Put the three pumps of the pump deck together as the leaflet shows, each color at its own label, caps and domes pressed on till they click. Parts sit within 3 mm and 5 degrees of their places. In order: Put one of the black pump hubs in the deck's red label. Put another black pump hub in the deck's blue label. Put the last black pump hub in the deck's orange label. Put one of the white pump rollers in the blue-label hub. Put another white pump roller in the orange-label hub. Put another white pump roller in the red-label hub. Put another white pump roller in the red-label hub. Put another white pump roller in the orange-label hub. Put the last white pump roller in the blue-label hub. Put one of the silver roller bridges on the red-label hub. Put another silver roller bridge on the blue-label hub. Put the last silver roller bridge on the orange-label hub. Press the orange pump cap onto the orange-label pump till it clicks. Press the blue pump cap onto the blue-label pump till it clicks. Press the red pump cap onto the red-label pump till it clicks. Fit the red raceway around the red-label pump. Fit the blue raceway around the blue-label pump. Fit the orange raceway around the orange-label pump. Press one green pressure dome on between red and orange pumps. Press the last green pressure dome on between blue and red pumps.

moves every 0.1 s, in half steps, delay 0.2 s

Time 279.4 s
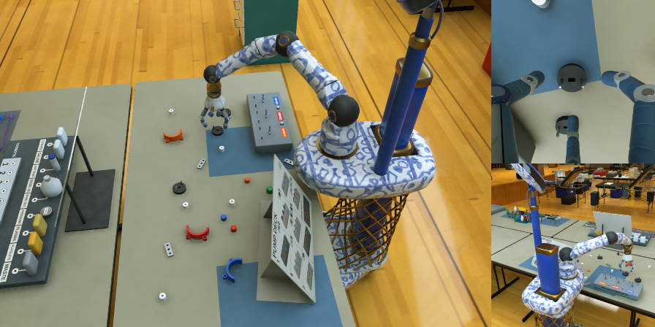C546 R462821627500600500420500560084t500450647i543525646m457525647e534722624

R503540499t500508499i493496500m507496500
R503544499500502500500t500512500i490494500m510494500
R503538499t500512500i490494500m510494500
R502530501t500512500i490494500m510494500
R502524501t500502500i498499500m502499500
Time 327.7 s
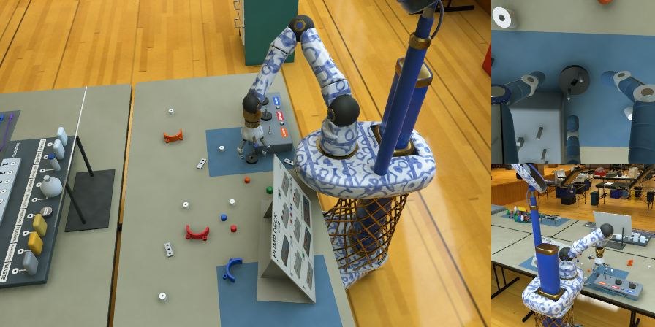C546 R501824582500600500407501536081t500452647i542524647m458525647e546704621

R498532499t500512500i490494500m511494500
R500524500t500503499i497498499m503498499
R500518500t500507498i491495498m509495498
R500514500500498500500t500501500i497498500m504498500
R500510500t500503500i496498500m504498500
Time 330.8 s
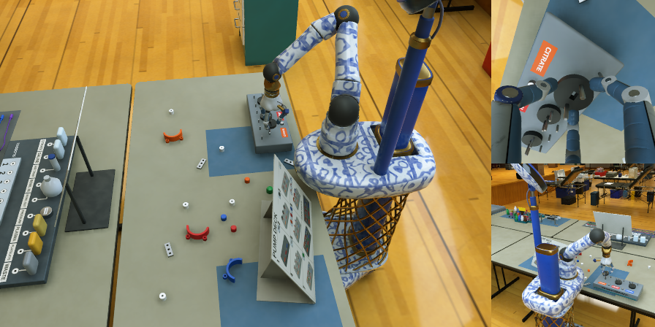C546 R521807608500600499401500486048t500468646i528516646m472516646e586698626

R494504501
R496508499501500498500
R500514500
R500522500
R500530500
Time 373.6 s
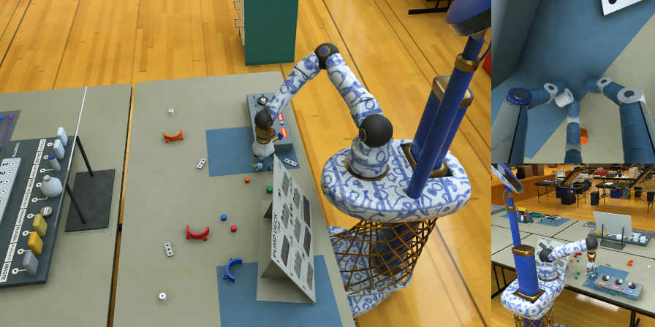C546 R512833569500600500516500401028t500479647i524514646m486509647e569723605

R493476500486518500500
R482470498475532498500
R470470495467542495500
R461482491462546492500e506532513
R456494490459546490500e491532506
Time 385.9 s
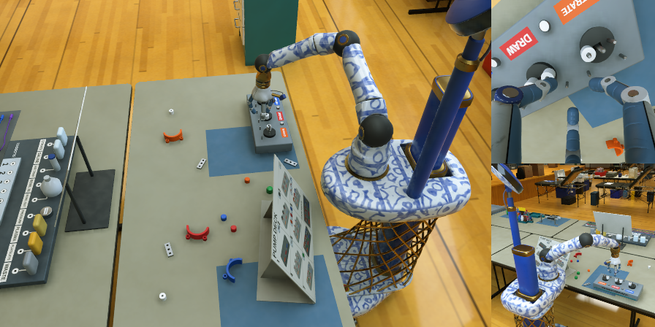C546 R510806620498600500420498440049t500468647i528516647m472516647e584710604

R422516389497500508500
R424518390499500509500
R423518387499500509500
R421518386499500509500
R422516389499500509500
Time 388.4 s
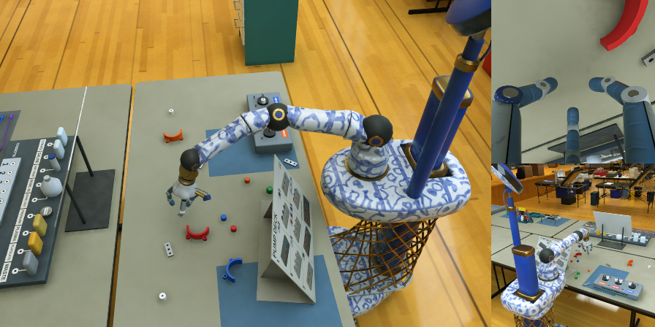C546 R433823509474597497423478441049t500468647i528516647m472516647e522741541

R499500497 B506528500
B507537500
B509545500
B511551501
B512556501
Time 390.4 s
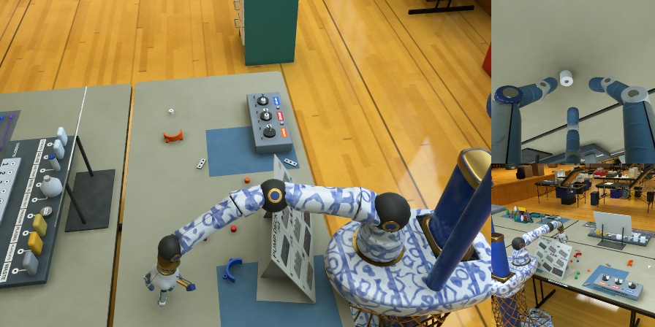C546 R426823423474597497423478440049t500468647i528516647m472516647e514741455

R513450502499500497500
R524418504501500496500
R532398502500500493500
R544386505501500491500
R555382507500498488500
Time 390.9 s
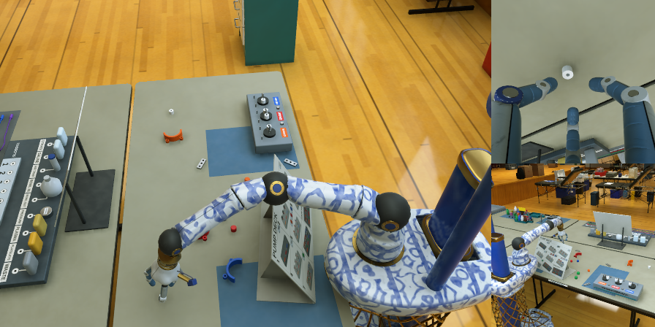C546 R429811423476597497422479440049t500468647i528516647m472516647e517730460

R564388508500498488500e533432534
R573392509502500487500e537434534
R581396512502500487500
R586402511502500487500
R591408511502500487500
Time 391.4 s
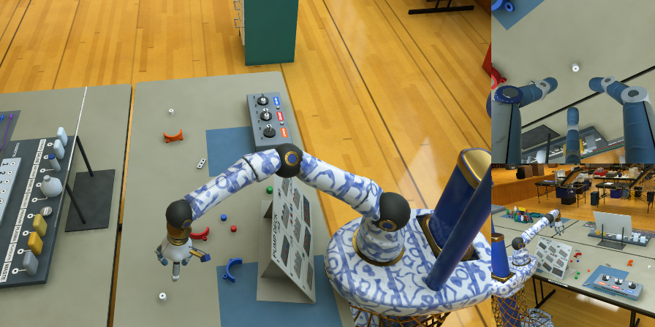C546 R443785425483599498421485440049t500468647i528517647m472516647e524714467

R592408513502500487500
R592408513502500487500
R591410511500498486500
R591412511500498488500
R583418512500500488500
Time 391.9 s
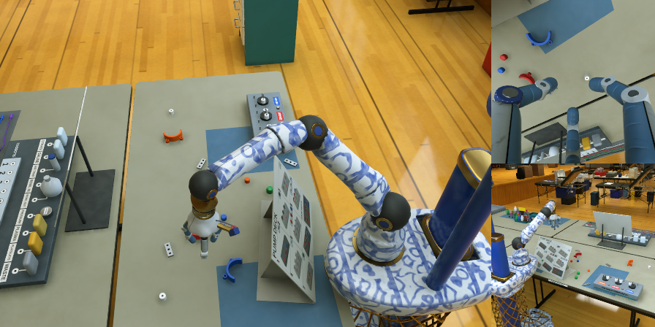C546 R467760429492600500420493440049t500468647i528517647m472516647e540696474

R567436508
R544454505500500493500
R522476503
hold
hold
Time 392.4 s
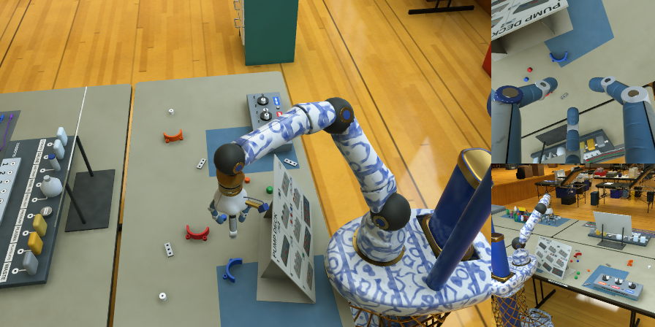C546 R486741432499600500420499440049t500468647i528517647m472516647e555684477

hold
hold
R502494504499500502500
R503484507498500503500
R505470510497502505500
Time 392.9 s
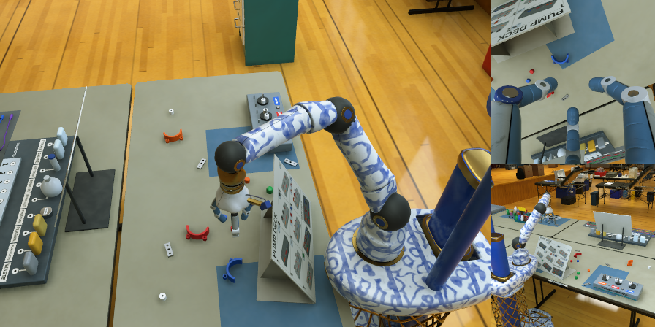C546 R486741432500600500420500440049t500468647i528517647m472516647e555684477

R506458516496504509500
R511450519495504511500
R516440520494502513500
R517432521495502516500
R523428520496504517500
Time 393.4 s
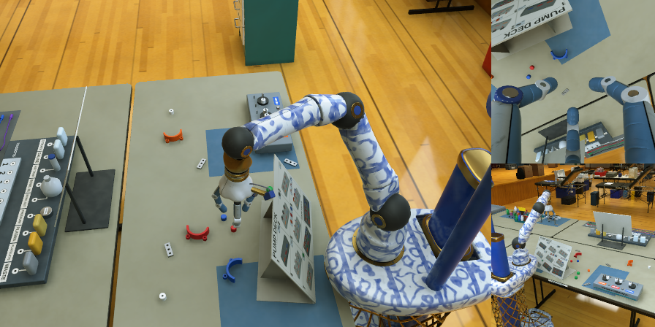C546 R488731435492600496419491442049t500468647i528517647m472516647e564680479

R528426516498504518500e568472487
R531428511501502517500e569472478
R533432505503502517500e566474472
R533438498506500516500e563476462
R529448488508500513500e558476452
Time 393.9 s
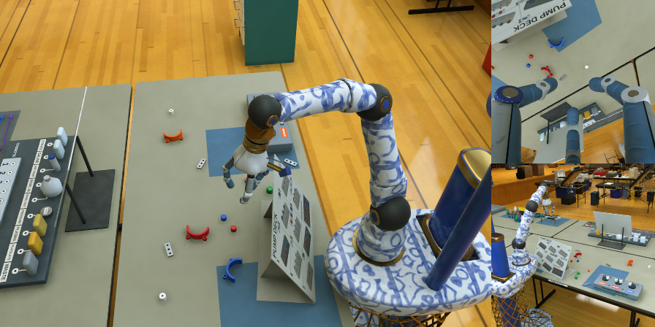C546 R493713439478597494420478444049t500468647i528517647m472516647e578675477

R526460479511500509500e547478442
R519476472512500508500e537482436
R510492471514498504500e526486431
R499508468513498499500e511488428
R490522467513498494500e496492430
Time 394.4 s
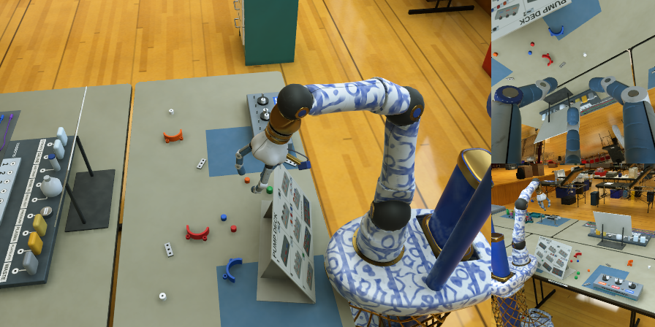C546 R500701436466594501423473442049t500468647i528517647m472516647e593669465

R483538472511498490500e482496436
R478548479508498488500e472500444
R472558484505498484500
R469566492502500482500
R469570496499500483500e451508473
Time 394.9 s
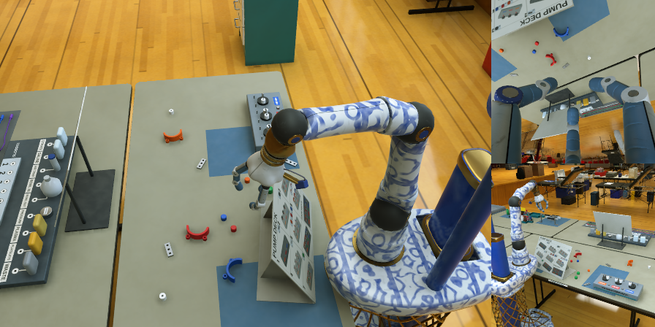C546 R497709429472595511423485438049t500468647i528517647m472516647e589667445

R471568505497500483500e451510487
R473566511494500484500e450510496
R476562511491500485500e454512501
R481556511490502486500e458512506
R484550513492502487500e463510509
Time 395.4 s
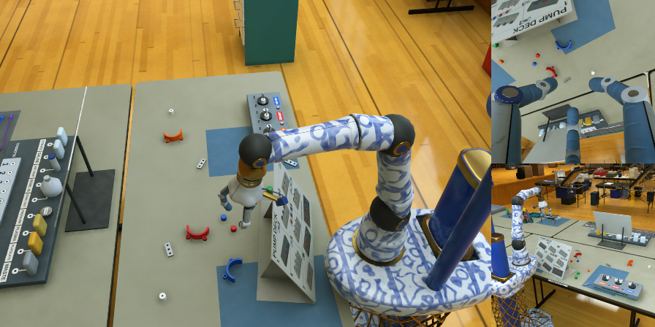C546 R490727429488599509421496438049t500468647i528517647m472516647e576670440

R488542511490502489500e467508510
R489534510491502492500e475508510
R493526507494502494500e482508510
R496516507495500497500
R498508503497500498500
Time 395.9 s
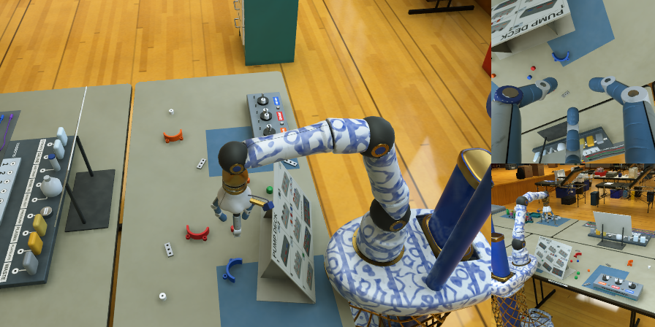C546 R487738431498600502420500440049t500468647i528517647m472516647e569672442

hold
hold
hold
R484514499
R464534496501500503500
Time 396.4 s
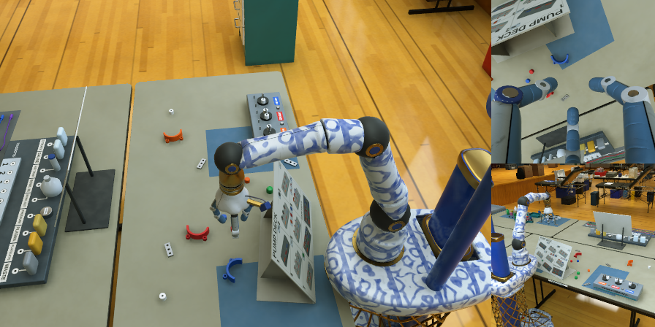C546 R486741432500600500420500440049t500468647i528517647m472516647e567673443

R438558493499500504500
R420574491498500506500
R407586492498500506500
R403590491499500509500
R404590490500500512500
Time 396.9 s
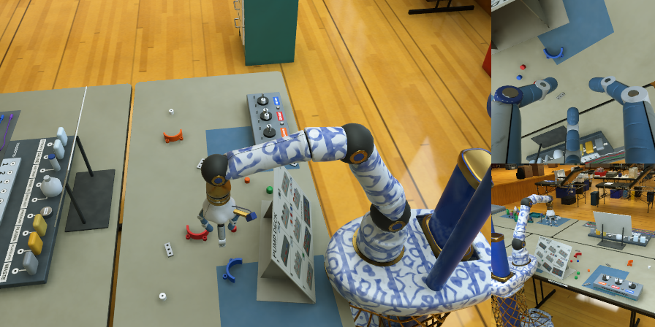C546 R475752430498600500420498440049t500468647i528517647m472516647e556678442

R404588490500500512500
R404590490500500512500
R404592490497500512500
R410596491497500512500
R416600493498502513500
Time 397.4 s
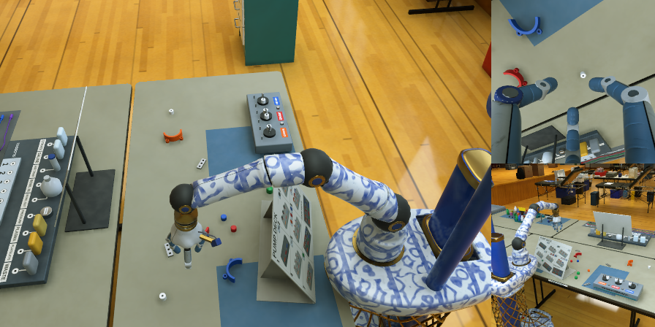C546 R447778427491600499421492440049t500468647i528517647m472516647e530702439

R428610493500502512500
R439618494500500512500
R457620496498500511500
R471616497499500509500
R484592499500500507500
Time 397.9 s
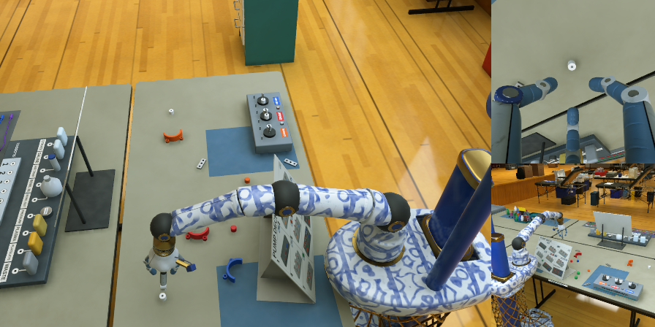C546 R428806425483599498421486440049t500468647i528517647m472516647e517729437

R493564500498500506500
R497532501
hold
hold
hold
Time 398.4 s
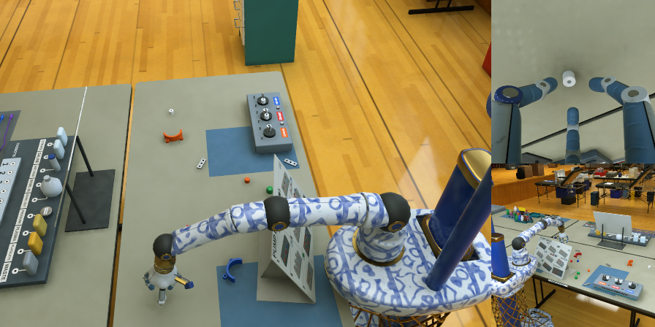C546 R425824425480598497422482440049t500468647i528517647m472516647e515738437

R501518503t500503500i498498500m502499500
R500536507t500509500i493496500m507496500
R500540507t500512500i490494500m510494500
R501530503t500512500i490494500m511494500
R500520500t500508500i490494500m511494500
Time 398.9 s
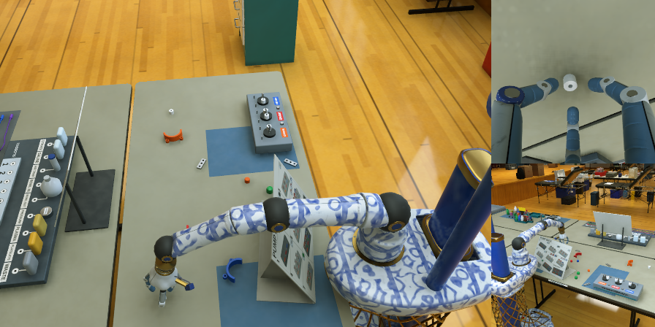C546 R425829425479598497422482440039t500474647i524514647m475514647e514742437

R498512499t500505500i495497500m505497500
R500506500t500502500
Rt500504498i495497497m505497497
Rt500507496i491494494m510494494
R500502500t500509496i488493493m513493493
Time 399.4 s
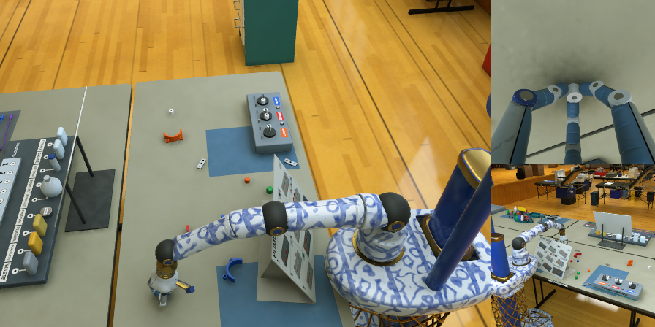C546 R425832426479598497422482440018t500484647i515509647m485509647e514744437

Rt500506498i492496496m508496496
hold
Rt500506497
R501498498t500507497i491495496m510495495
R507478497502496501500t500506497i492495496m509495495
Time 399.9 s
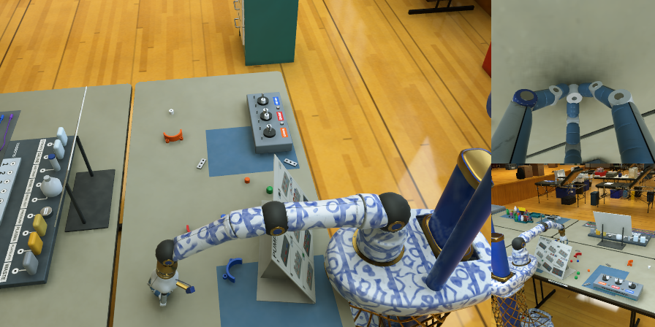C546 R425833426479598497422482440016t500485646i514508646m486508646e514744437

R518456490503490499500t500505498m508496496
R552450472503482499500
R588456453503474499500t500506497
R613464445506468499500
R621470443507464497500t500507496i490495495m509495495
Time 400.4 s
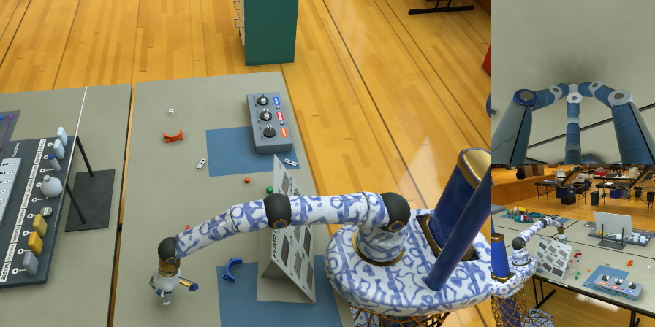C546 R430826423479598497426482435016t500485646i514508646m486508646e517731436

R623476444507462497500t500508496i489495494m511494494
R623476444507460497500i488494494
R624476445506456494500
R626476446506456494500
R626476451508454495500
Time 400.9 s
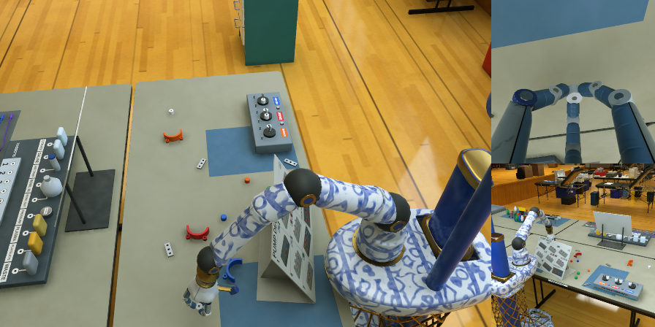C546 R461818409480598495451486414015t500485646i514508646m486508646e531702431

R624474452509454494500
R626474453507454493500
R627476456507454493500
R628478457508454491500
R628476457508454491500
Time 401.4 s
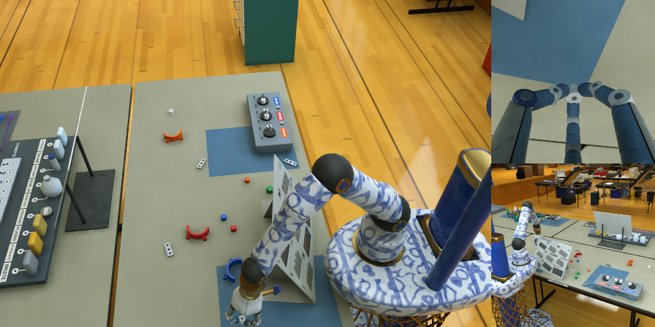C546 R494812396485599494489492401015t500485646i514508646m486508646e547687428

R626476461507456493500
R627476463507460493500
R628476465507462490500i488496494
R630476466507464490500
R628476469505466492500
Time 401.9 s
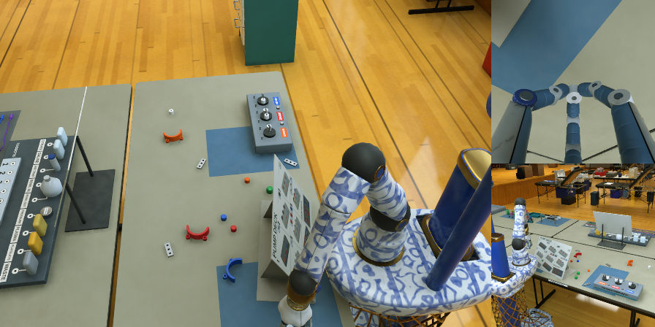C546 R532805385493600497532499405015t500485646i514507646m486508646e566676426

R621478472504470493500
R596482477504478493500
R566488483502486494500
R533494490501494496500
Rt500507497i490497495m510495495
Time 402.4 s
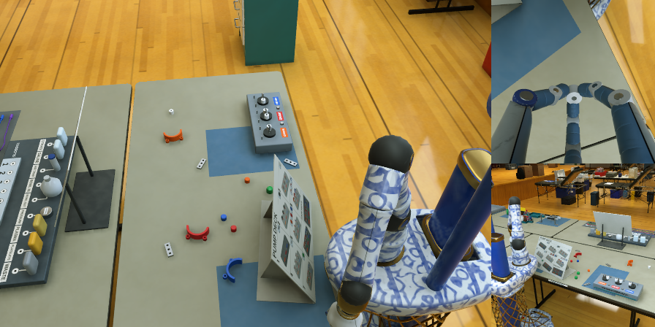C546 R561799379498600500555501416015t500486646i513508646m486508646e578672427

R501500498t500505498i492498497m508496497
R500500500
Rm509496496
B500498500
B499494500
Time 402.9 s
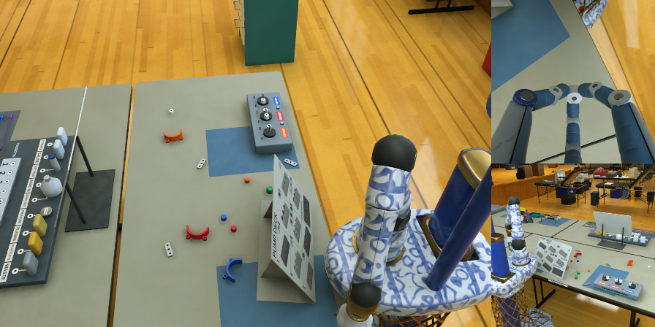C546 R564799378500600500556500417016t500486646i513509646m485508646e578672427

B498489500
B497484500
B496479500
B496474500
B495470500
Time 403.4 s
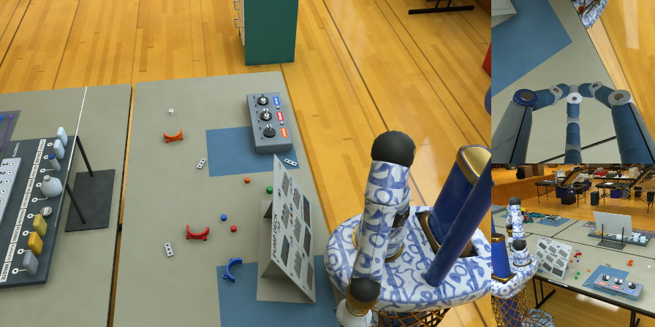C546 R564799384500600500556500417016t500486646i513509646m485508646e578672433

B494465500
B494461500
B493459499
B492455499
B492451500
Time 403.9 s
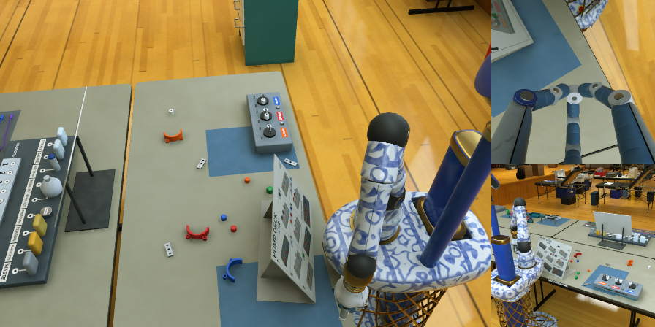C546 R565799402500600500556500417016t500486646i513509646m485508646e579672452

B492448500
B491446500
B491444500
B490443500
B490441499
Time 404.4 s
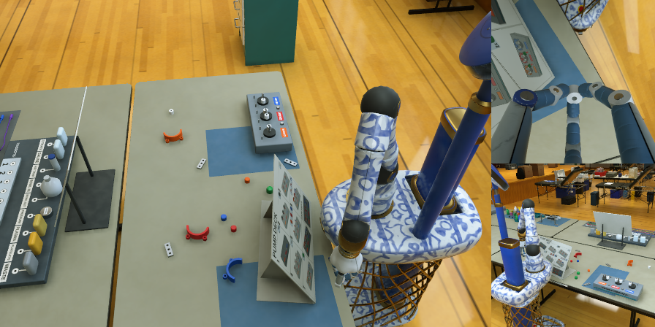C546 R566799426500600500556500417016t500486646i513509646m485508646e580672474

B490441499
B490441500
B490440500
Rm510496495 B490441500
B490441500
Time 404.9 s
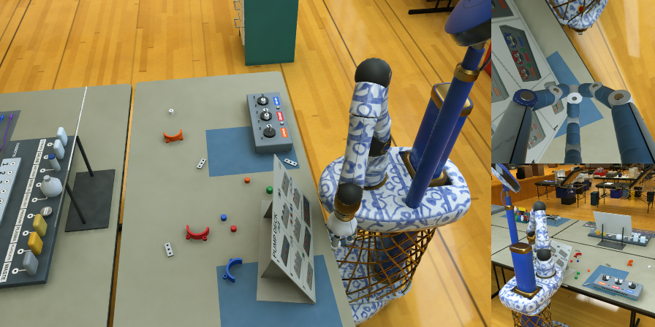C546 R568799457500600500556500417016t500486646i513509646m485508646e582672505

B490442500
B491444499
B491446499
B492449500
B492451500
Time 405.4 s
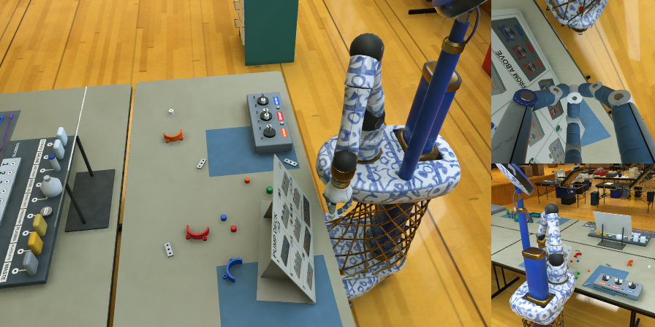C546 R569799488500600500556500417016t500486646i514509646m486509646e583672536

B493455500
B493458500
B493462500
B494465500
B495470500
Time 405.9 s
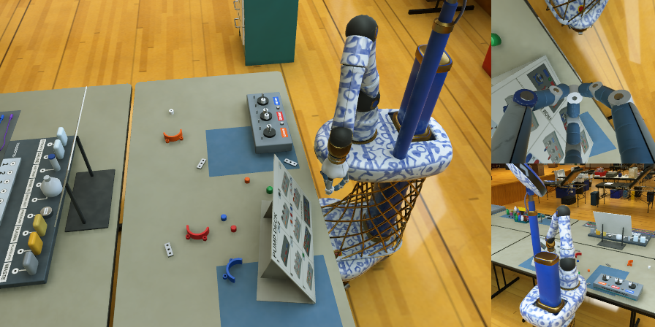C546 R570799513500600500556500417016t500486646i514509646m486509646e584672562

B496474500
B496479499
B497483500
B498488500
B499493500
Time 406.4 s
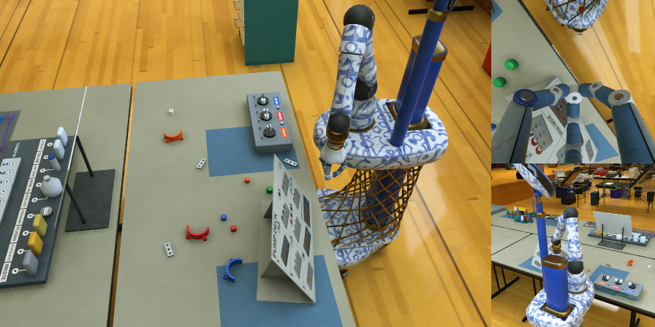C546 R571799530500600500556500417016t500486646i514509646m486509646e585672579

hold
hold
hold
hold
R482500517500508500500
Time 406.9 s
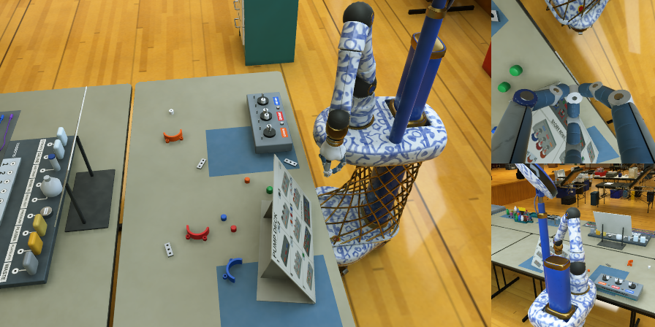C546 R571799532500600500556500417016t500486646i514509646m486509646e585672580

R460502536499518502500
R434504560499534502500
R416506577501548503500
R408506586499560504500t499504499i491496496
R411506588499564504500t499505498i490496495m511496495
